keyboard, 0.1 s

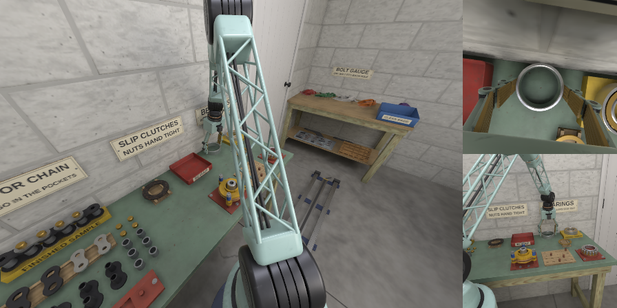R -135 637 916, -13 98 12, 65 0 76, 123. Base. Camera 670, 0 61 79, 100 0 0

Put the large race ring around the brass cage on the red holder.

> r4 x9
